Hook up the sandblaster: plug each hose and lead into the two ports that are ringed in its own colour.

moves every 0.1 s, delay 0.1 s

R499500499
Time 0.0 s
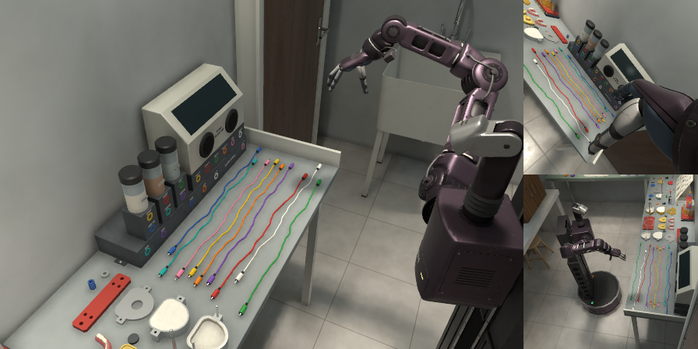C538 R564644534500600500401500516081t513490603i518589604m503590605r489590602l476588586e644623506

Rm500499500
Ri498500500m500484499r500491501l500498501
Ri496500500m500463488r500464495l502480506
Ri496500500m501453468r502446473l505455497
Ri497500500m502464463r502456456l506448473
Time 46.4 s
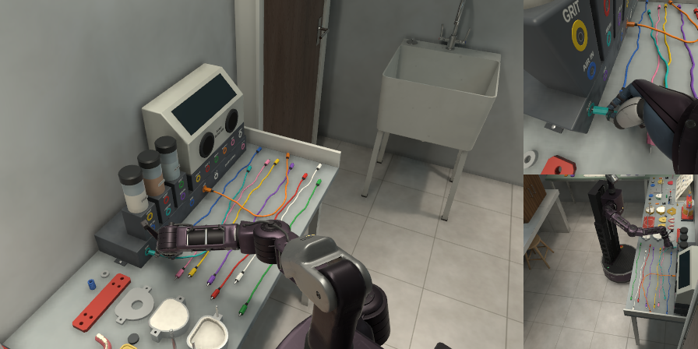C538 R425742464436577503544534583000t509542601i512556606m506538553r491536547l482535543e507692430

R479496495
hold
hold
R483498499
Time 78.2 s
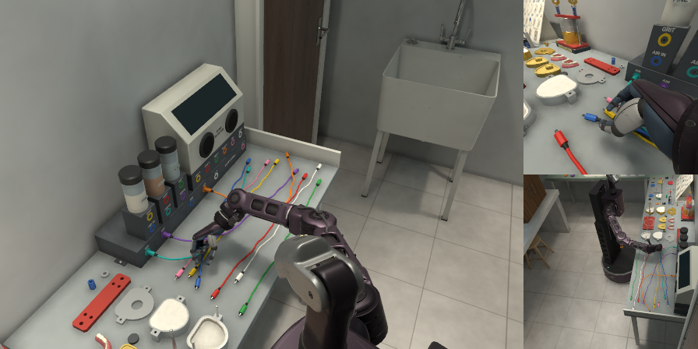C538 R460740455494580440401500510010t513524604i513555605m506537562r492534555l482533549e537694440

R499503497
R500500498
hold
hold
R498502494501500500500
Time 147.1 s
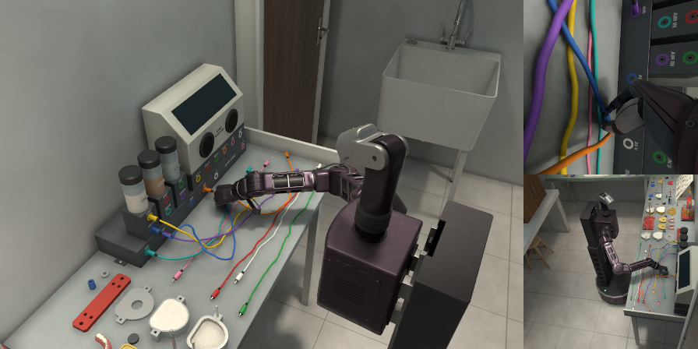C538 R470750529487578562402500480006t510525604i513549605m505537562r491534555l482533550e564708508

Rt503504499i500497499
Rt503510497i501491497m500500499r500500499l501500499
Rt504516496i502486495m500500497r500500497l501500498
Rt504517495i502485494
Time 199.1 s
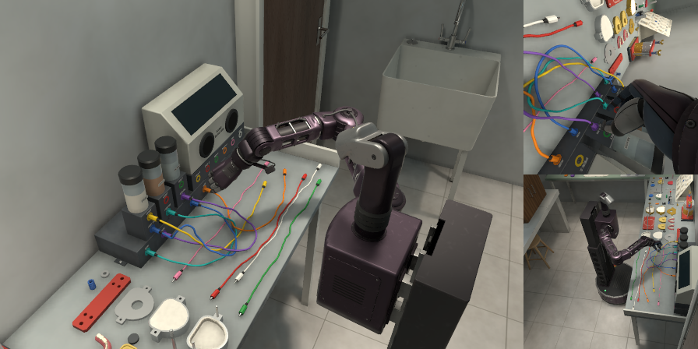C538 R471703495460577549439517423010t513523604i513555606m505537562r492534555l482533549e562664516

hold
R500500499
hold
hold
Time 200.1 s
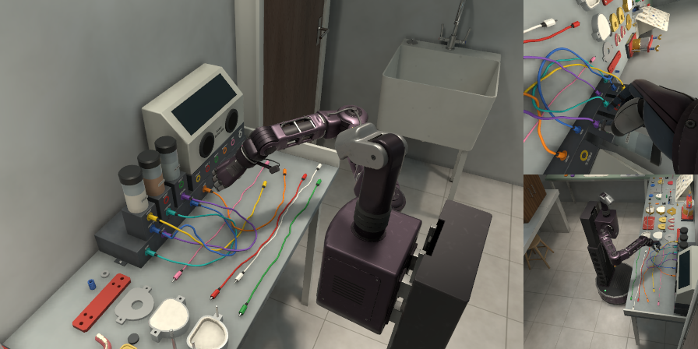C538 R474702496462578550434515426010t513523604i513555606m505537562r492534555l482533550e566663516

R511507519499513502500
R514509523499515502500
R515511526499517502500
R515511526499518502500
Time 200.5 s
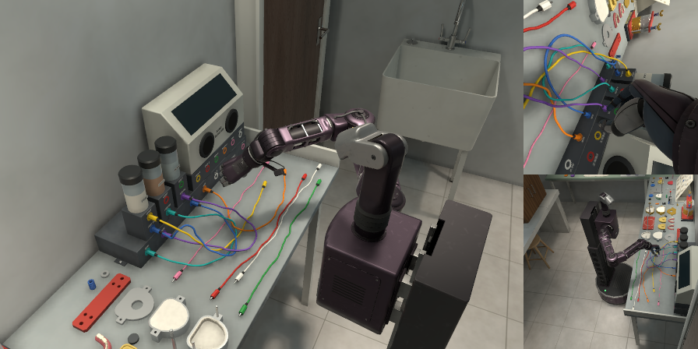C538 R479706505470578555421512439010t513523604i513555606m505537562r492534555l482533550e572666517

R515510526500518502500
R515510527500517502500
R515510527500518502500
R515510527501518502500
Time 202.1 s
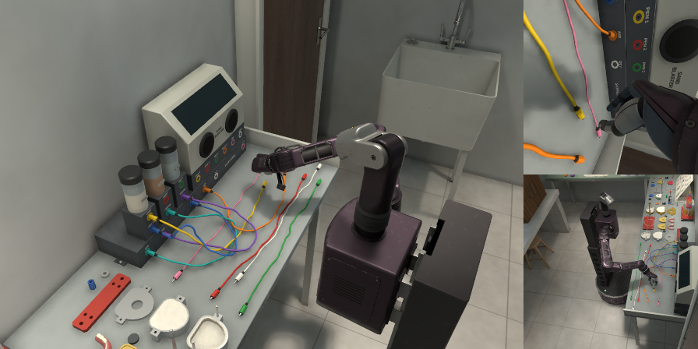C538 R504735552516576563403500525010t513523604i513555606m505537562r492534555l482533550e583678516

R500508502
R500503500
hold
hold
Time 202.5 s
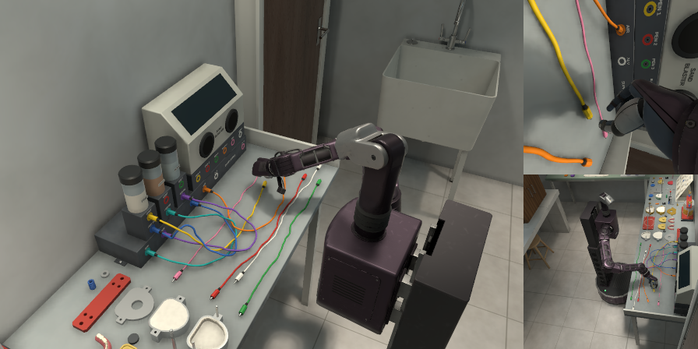C538 R505740553516576562403500525010t513523604i513555606m505537562r492534555l482533550e582680516

R500504498
R500510497
R499514496500499500500
R499517496
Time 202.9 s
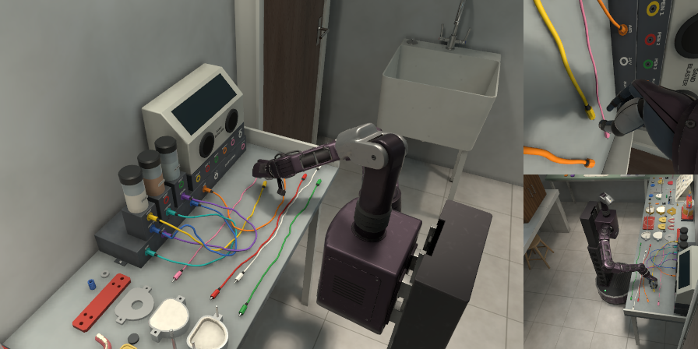C538 R505742553516576562403500525010t513523604i513555606m505537562r492534555l482533550e582681516

R499516497
R500513498
R500509499
R500505499
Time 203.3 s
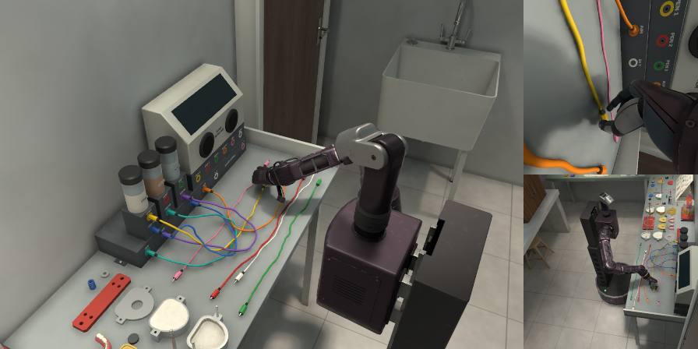C538 R505749552516576563403500524010t513523604i513555606m505537562r492534555l482533550e580683516

R500502499
hold
hold
Rt501505500i501494500
hold
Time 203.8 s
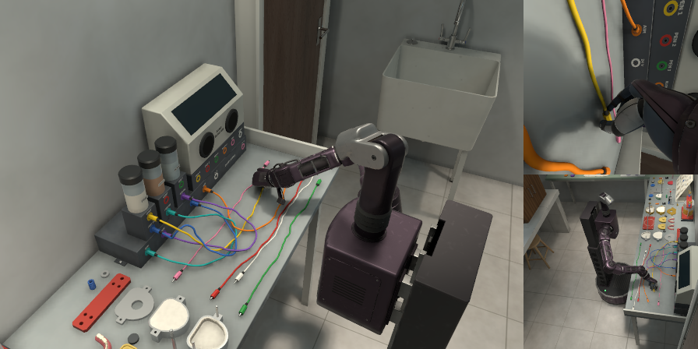C538 R505750552515576563403500524009t512524604i512555606m505537562r492534555l482533550e580684516

Ri501494500
Rt500504500i501492499
Rt500504500i501492499
Rt500504499i501492498
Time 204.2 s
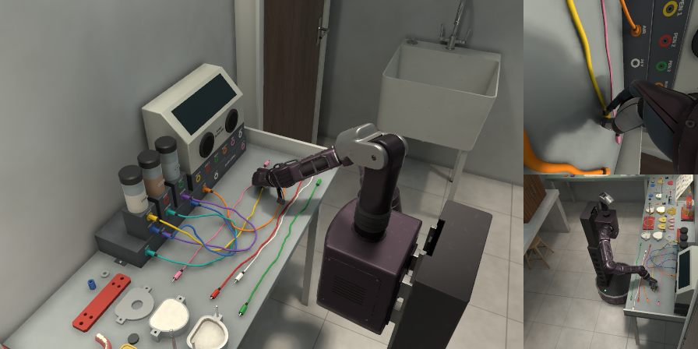C538 R504750552515576563403500524004t513528605i513552606m505537562r492534555l482533550e580684516

Rt501515494i503482493m500500498r500500498l501500498
Rt503525488i505473486m500500497
Rt504528486i506471484r500500497
Rt504528486i506470484m500500497l501500498
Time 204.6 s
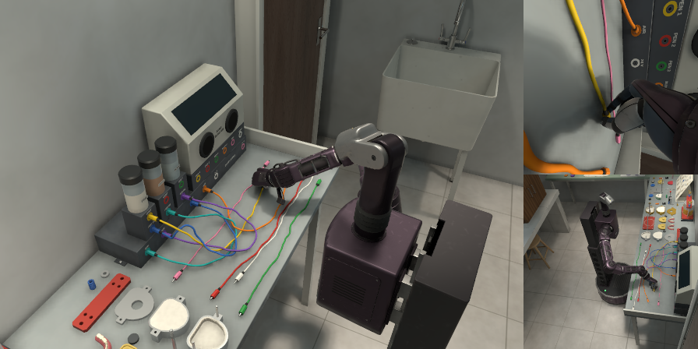C538 R504750552515576563403500524001t513529604i513550606m505537560r492534554l482533549e580684516

Rt504527487r500500498
Rm500500497r500500498l500500498
Rr500500498l500500498
R501499498
R500496496m500500498r500500498l500500498e499494501
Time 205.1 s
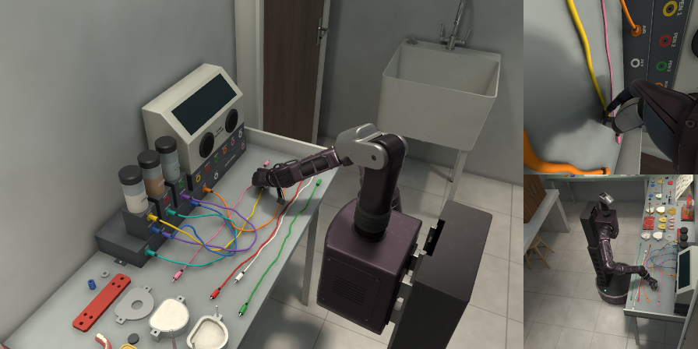C538 R504750552515576563403500524001t513530604i513550606m505537557r492534551l483533546e580684516

R498488492t503524489i505473486m500500498r500500498e501492501
R496480488500499500500t502516494i503481492m500500498l500501498
R495473486500496499500t501512496i502485494m500500498r499501498
R492466487500491498500t502512496
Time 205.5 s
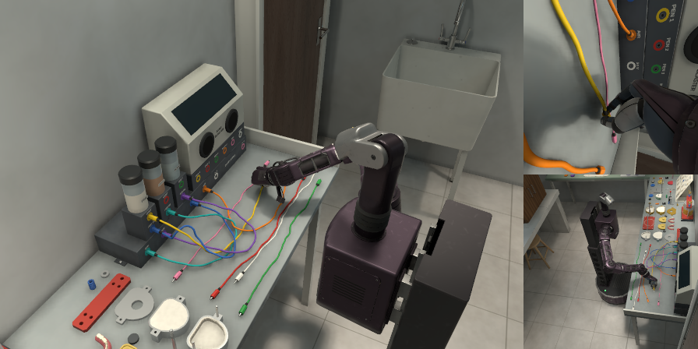C538 R504746549515577563403500523001t513530604i515550606m506537555r492534549l482533544e580682516

R490464489499486497500t503513496m500501498l500501499
R490466491499484497500t504514495r500501499
R489470493500483497500t504516494i503485494
R489474494500482496500t503515495i502486495r500501500
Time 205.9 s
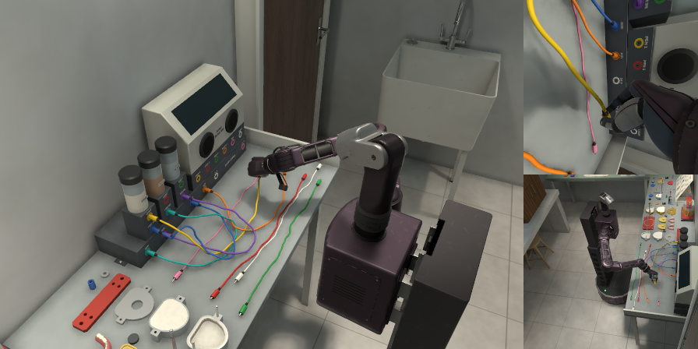C538 R500731545506577564400504505003t513528605i513549606m506538553r491535547l482535543e584676516

R488478493500482496500t502518494i503483494r500501500
R486481491500482496500t501516495i502485495
R485485488500482497500t501517494i503483493
R484488486501481497500t501513495i503485494
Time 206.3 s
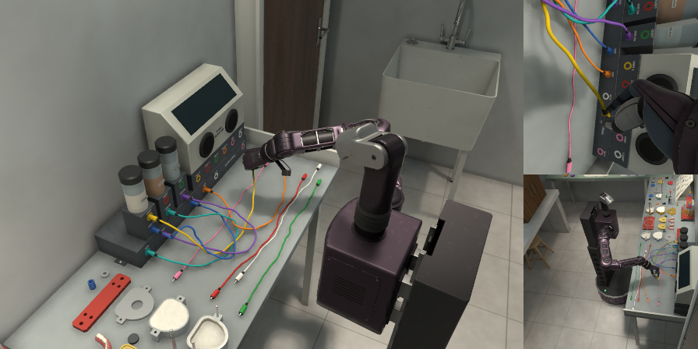C538 R493721542492577564404510476002t514529604i513550606m506538552r492536547l482535543e583672516

R483492484501481497500
R482495482501482497500t501514495e487493501
R482498480502482497500e485493501
R481500479502482497500
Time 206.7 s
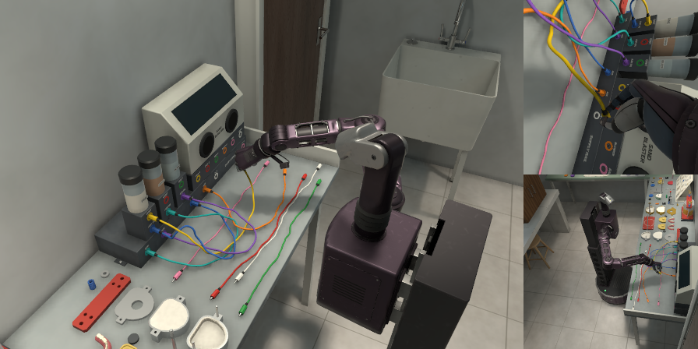C538 R486718536480577561413514453003t513528604i514549606m506538552r492536547l482535543e579670517

R481502480502482497500
R480502481502482497500t502514495
R479504483502482497500t503517494i502483493
R478506487502482497500t504520492i503480491
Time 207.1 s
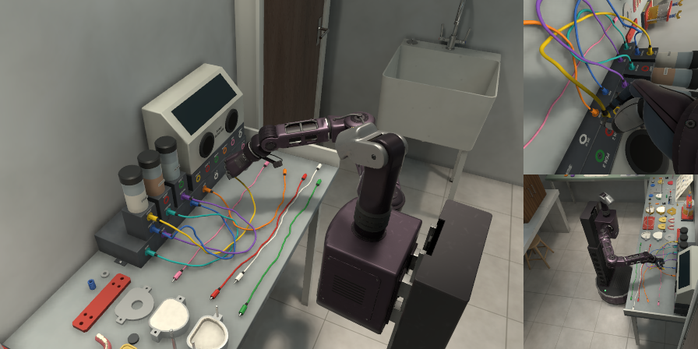C538 R477718527467576556429519432003t513528604i514549606m506538552r492536547l482535543e572669517

R477508493502483498500t504523490i503477489
R477511501502484498500t504526489i504475488
R478512506503487499500t505528487i506473486
R480511508502490499500t505529486i506472485
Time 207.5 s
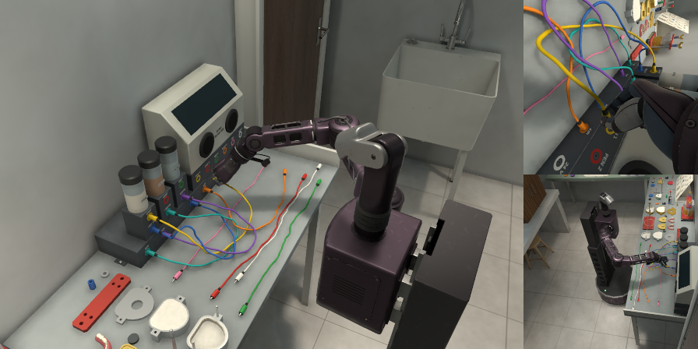C538 R467722525457576548449524417002t513529604i513549606m506538552r492536547l482535543e560671516

R484507507501494500500
R489503504t503522491i504479491
R494501501501499500500t502514495i503486495
R498499500501500500500
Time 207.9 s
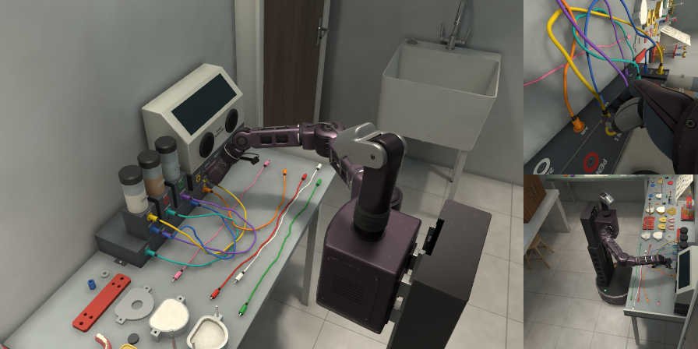C538 R460726528452576545458525413002t514529604i513549606m506538552r492536547l482535543e552675514

R500499499
Ri501485494
hold
R499499500
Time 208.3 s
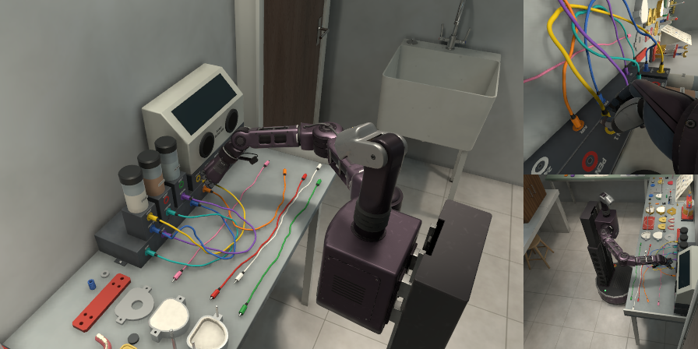C538 R459726528452575545458526413002t514529604i515550606m506538552r492536547l482535543e551675514

R495497502
R494497502
R494498501
R496499501
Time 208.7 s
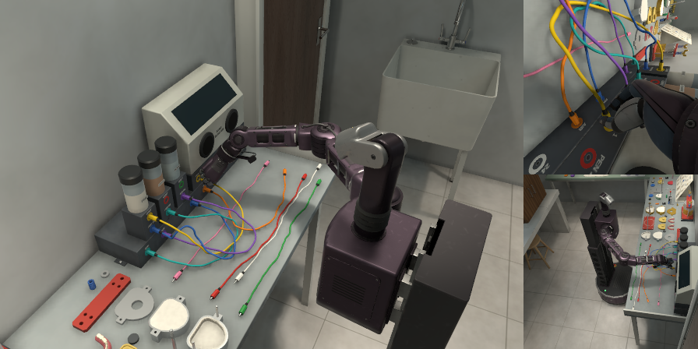C538 R457725529452575545458526413002t514529604i513550606m506538552r492536547l482535543e549676513

R497499500
R497499500t500517494i503482493
Rt500519492i503480491
Rt500522491i504477490
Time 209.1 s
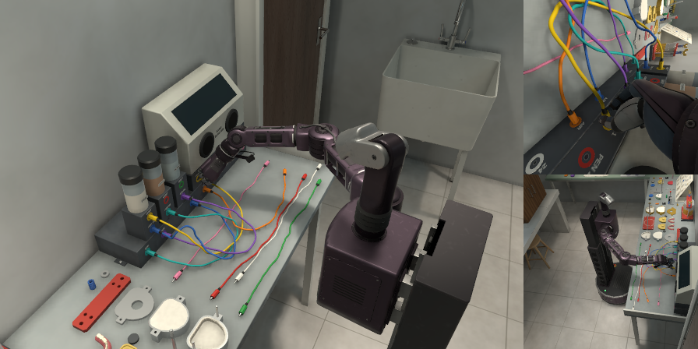C538 R456725530453576545458526413002t515529604i514550606m506538552r492536547l482535543e547676513

Rt501525489i503474487
Rt502527487i503472485
R498499500t503528486i505471484
R496499502e495498499
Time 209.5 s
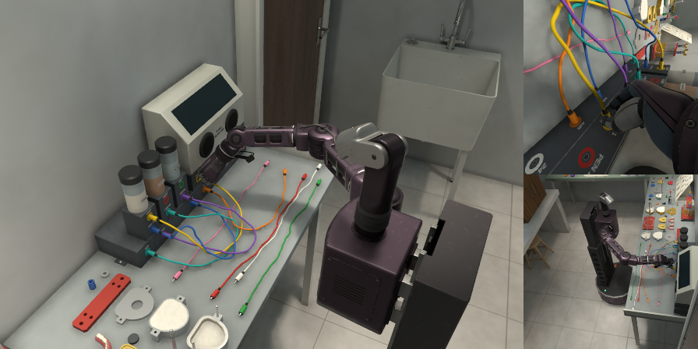C538 R456725530453575545458526413002t514530604i514550606m506538552r492536547l482535543e547676513

R495499502e496496498
R495499503e496499498
R495499504
R494500504
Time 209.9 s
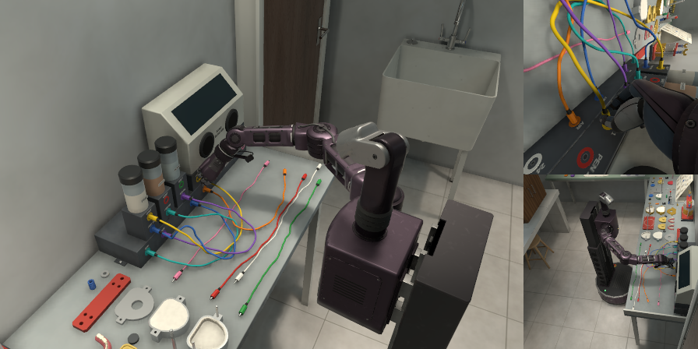C538 R456725530453576545458526413001t515530604i514550606m506538552r492536547l482535543e546675512

R493500504
hold
Rt500527487
hold
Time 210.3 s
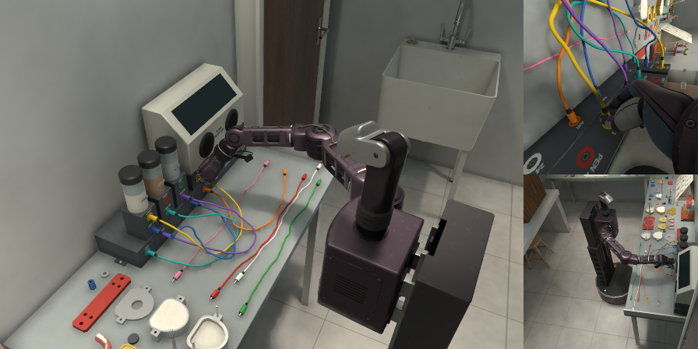C538 R455726530453576545459526413001t516530604i514550606m506538552r492536547l482535543e545676512

R495499504
R496499503t499514495i502484494
R499499500t501500500i500499500
R500500500t500498500i500502500
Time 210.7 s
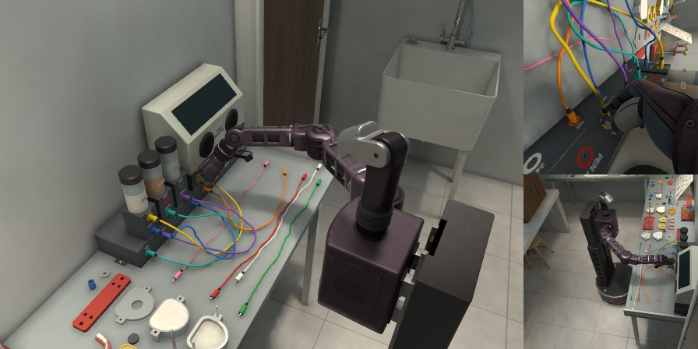C538 R455725530453576545459526413001t516530604i513550606m506538552r492536547l482535543e545676512

R499500500t500496500i500504500
Rt499495500i500505499m500500502r500500501l500500501
Rt497494500m500497504r500500503l500499504
R503499497t497497500m500500505r500499503
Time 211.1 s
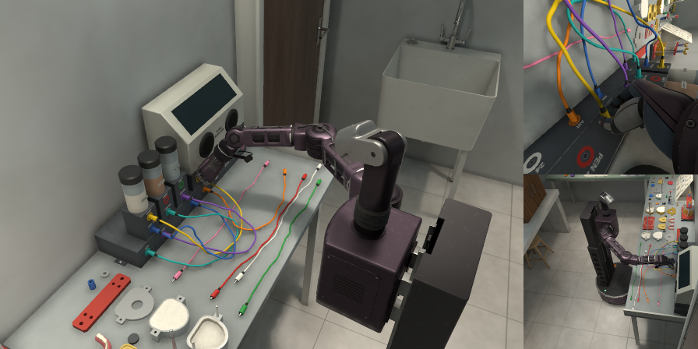C538 R455726530452575545458526413008t516526604i513554606m506538553r492536547l482535543e546675512

R506499496i499500500m500500505r500498505
R508500495m500500505r500499503l501498503
R508500494m500499505r500500503l501499503
R507500495r500500502
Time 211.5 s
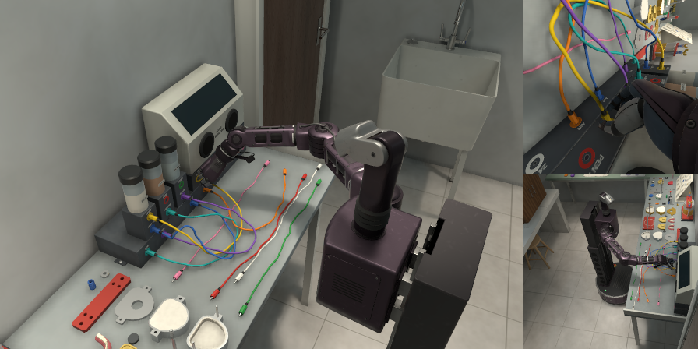C538 R457726529452575545458526413011t513523604i513556605m506537559r492534552l482533547e548675513

hold
Rr500500501l500500501
Rr500500501
hold
R501500498t500504500i501495500r500499501
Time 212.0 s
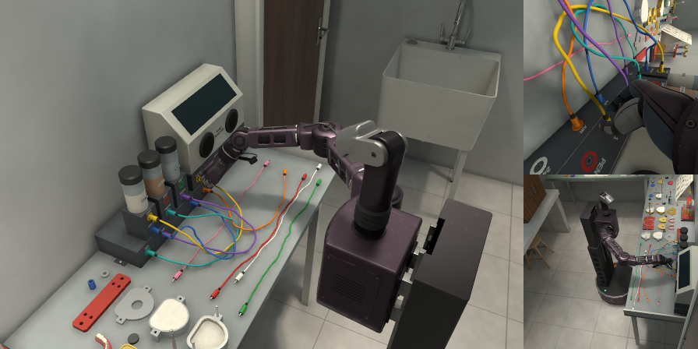C538 R458726528452575545458526413011t513523604i512556605m506536562r492535555l482532550e550675514

R501501499
R502501500t500504500i501494500
R501500499t499504500i500494500
Rt499504500i500495500
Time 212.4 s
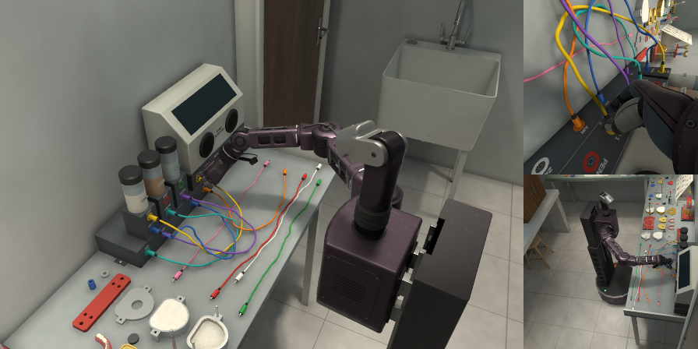C538 R459727529452575545458526413003t513527604i513550606m506536562r492534555l482532550e550675514

Rt500504500i501494500
Rt500504500i501494499
Rt500502500i500497499
Rt500508498i501491497m500500499r500500499l500500499
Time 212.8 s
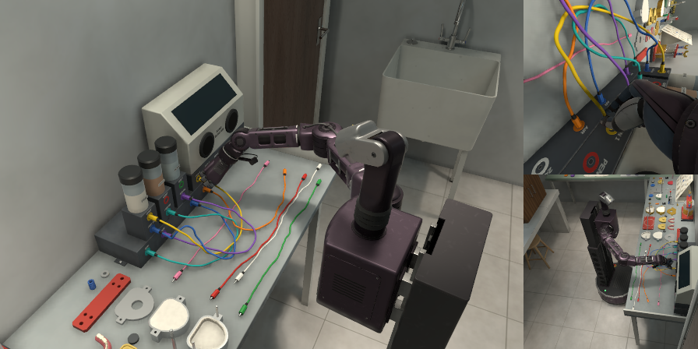C538 R459727528452575545458526413000t513529605i514546606m506536562r492534555l482532550e550675514

R500497499t501513496i502487495m500500497r500500497l500500498
R499496499t501514495i502485494l501500498
R498497499m500500497l501501498
R496498500m500500497r500500498l501501498
R494499502r500500498
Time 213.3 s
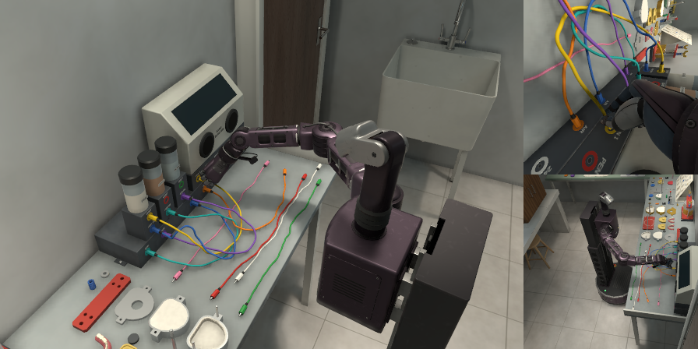C538 R459726528453576545458526413000t513530605i514545606m506536559r492534553l483533547e550675514

R493499502m500500497r500500498l500500498
R491499503
R491499503m500500497r500500498l500500498
hold
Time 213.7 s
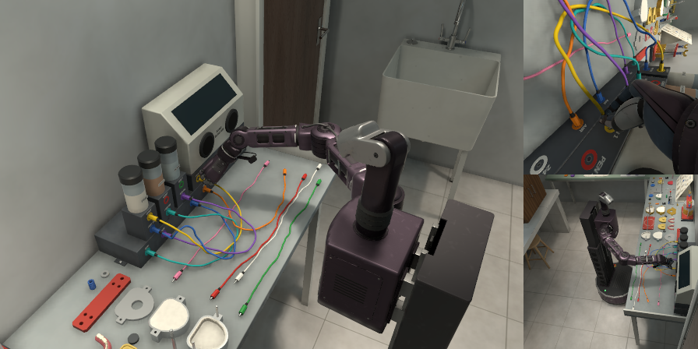C538 R458726529453576545458526413000t516530605i514544605m506536555r492534550l482533545e548675513

hold
Rm500501499r500501498l500501499
hold
R492499502t499517494i503484494m500501499
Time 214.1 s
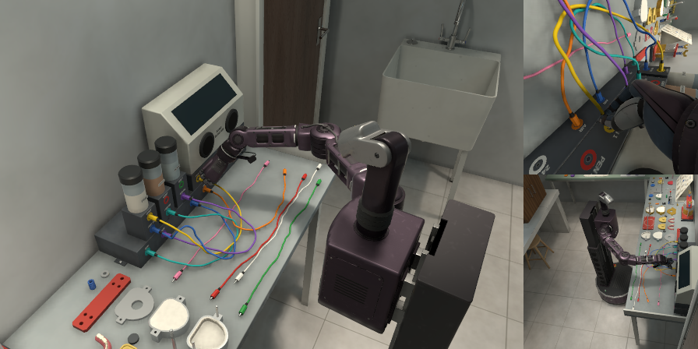C538 R458726529453576545458526413000t516530605i514544605m506537553r492534548l482534544e548675513

R491499500t499518493i503484493r499501499l500501499
R490500500i503484493
R490500502t498515495i502487495
R490500504t497509497i501493497m500500501r500501501l500500501
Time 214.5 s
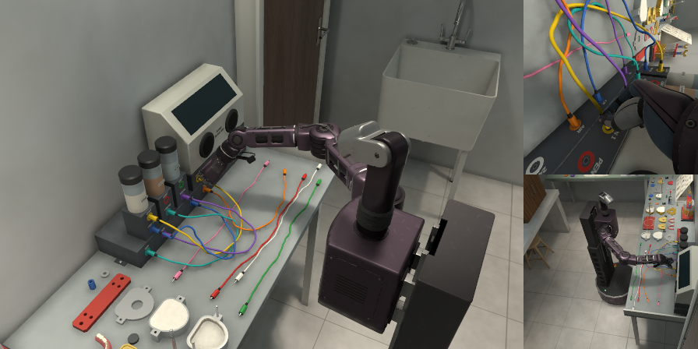C538 R457725528453576545458526413000t517530605i514542605m506537553r491535547l482535543e547675513

R489499505m500500503r500500502l500499502
R488500505
Rm500499503r500499502l501499502
hold
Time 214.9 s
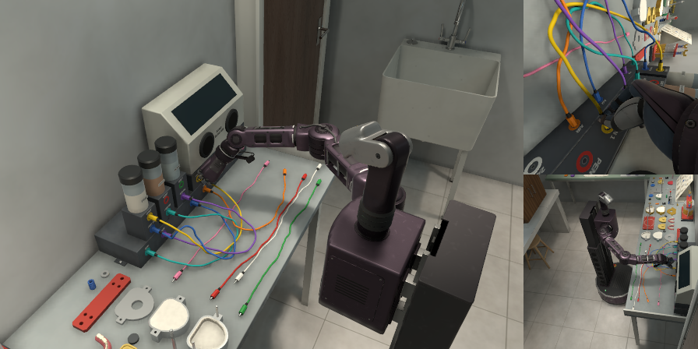C538 R456725528453576545458526413000t517529605i515542605m506537555r491535549l482534544e546676512

hold
R490499505
R489498505
R488498506
R489501505
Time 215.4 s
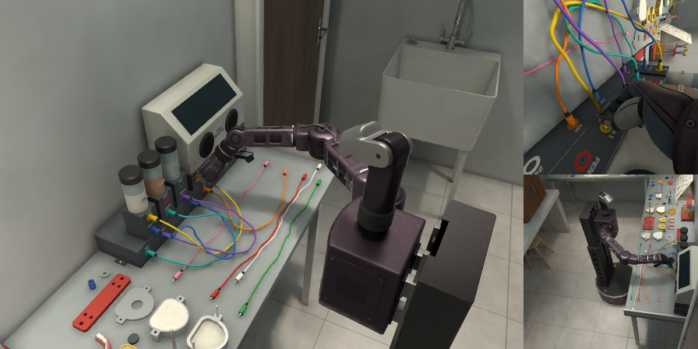C538 R455724529453576545458526413000t517529605i515542605m506536557r492535550l482534546e545675512

R489501505
Rt496512496i501492497
Rt496513496i501491497
Rt496514495i501490496m500501499
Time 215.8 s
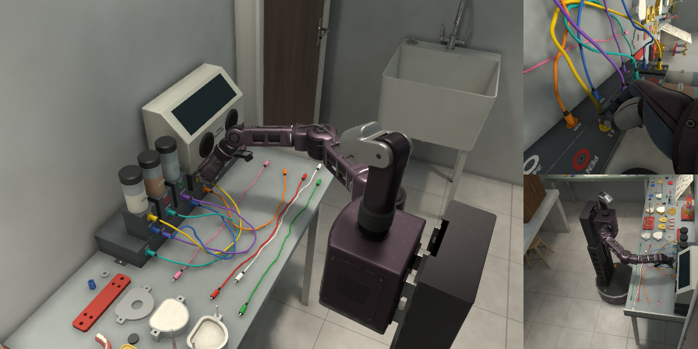C538 R455724529453576545458526413000t518529605i515542605m506536557r492535550l482534546e544676512

Rt496515496r500501499l500500499
R492501503t496510497i501496498m500500501r500500501l500500501
R496499501t495501499i499506500m500499504r500500503l500499503
R502493497t495495500i498513501m500499506
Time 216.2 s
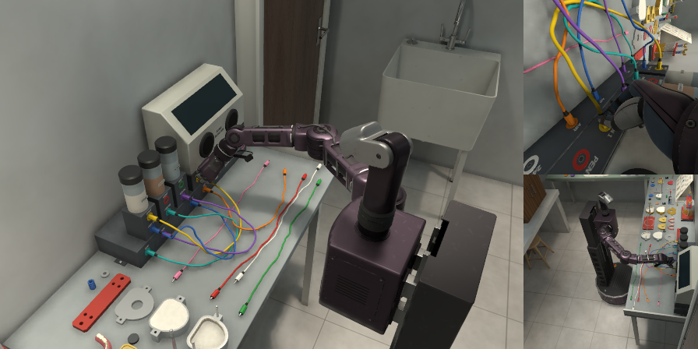C538 R455724528453576545458526413000t517529605i514541605m506537556r492535550l482534545e545675512

R509485491t495494500i498514501r500500503l500500503e517486507
R519479485500502500500
R528473481498505501500r500500502
R534470480497508502500i500501500
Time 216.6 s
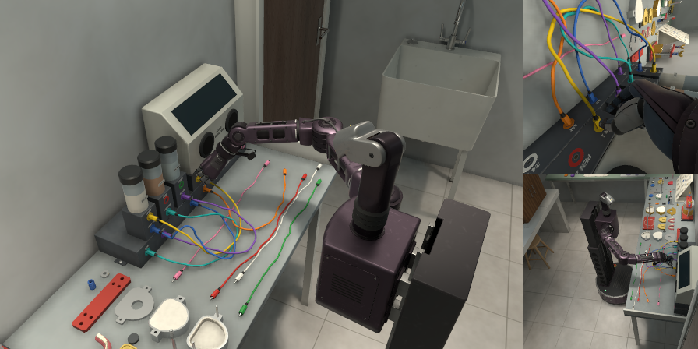C538 R459719526453575546457526414009t513524605i513554606m506536562r492535554l482533549e552670515

R538471480496510502500
R536474481496510502500r500499501
R532478482496509502500
R525483486497507502500
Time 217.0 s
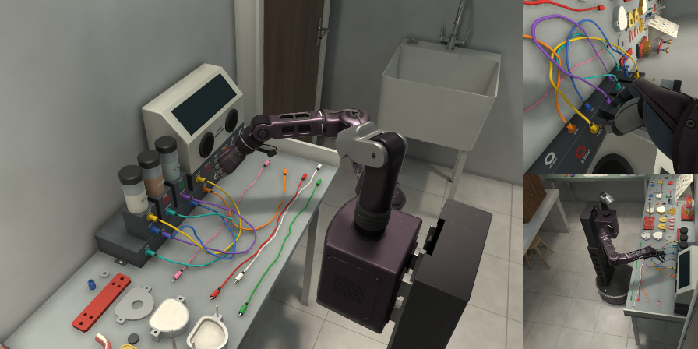C538 R474707518457576549445520419010t512523605i513555606m506536562r492534555l482533549e570665517

R518487490498506501500
R509493494
R503497497499501500500
hold
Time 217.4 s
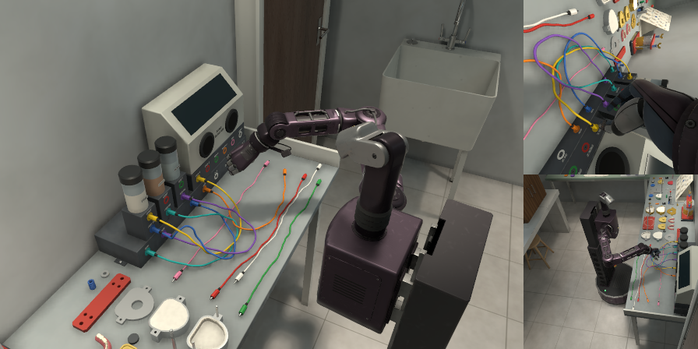C538 R483701514460577550438517424010t512523605i513555606m506536562r492534556l482533549e578664516

hold
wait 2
R499500499
hold
R499500499
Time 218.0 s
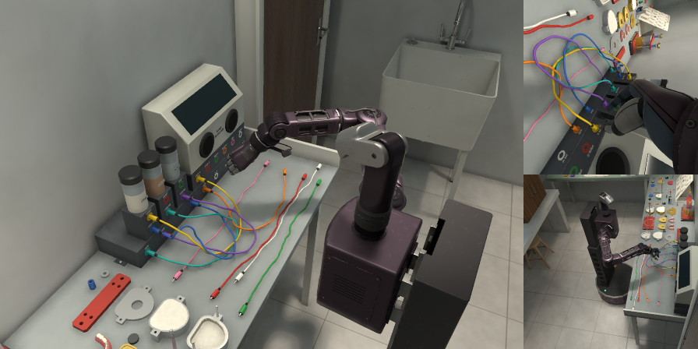C538 R482701514460577549437516424010t512523605i513555606m506536562r492534556l482533549e578664516

hold
hold
hold
B501492497
B503479492
